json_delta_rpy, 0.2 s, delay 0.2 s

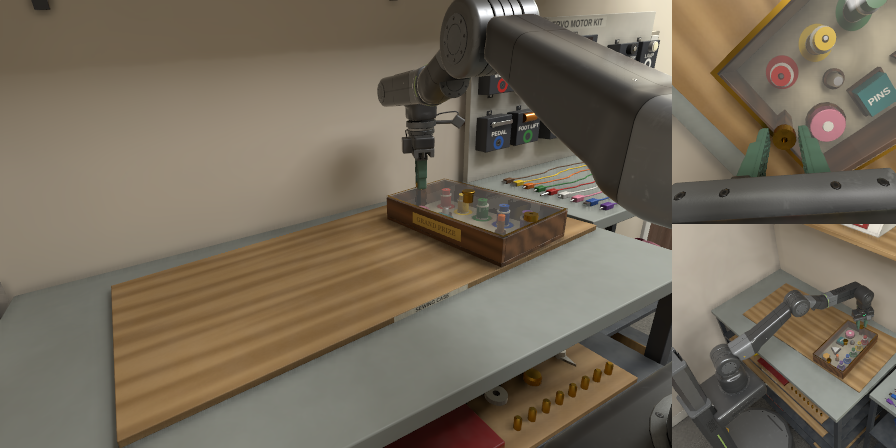R 794 -231 92, 0 1 -100, -87 49 0, 31. Base. Camera 27 353 381, 85 -37 -38, -44 -90 -9

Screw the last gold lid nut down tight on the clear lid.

{"arm": {"position": {"x": -0.3, "y": 0.0, "z": 0.0}, "rotation": {"roll": 0.0, "pitch": 0.0, "yaw": 22.5}, "grip": 0.29}}
